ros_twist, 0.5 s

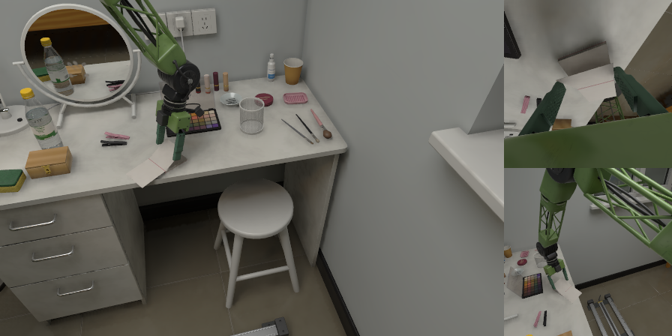R 852 74 42, -30 0 -95, 4 -100 -2, 86. Base. Camera 517 -759 772, 45 57 -68, 78 -62 0

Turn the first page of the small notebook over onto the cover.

twist: {linear: {x: -0.012, y: -0.002, z: 0.015}, angular: {x: 0.02, y: -0.36, z: 0.00}}
gripper: {position: 0.084}
cmd_vel: {linear: {x: 0.000, y: 0.000}, angular: {z: 0.000}}
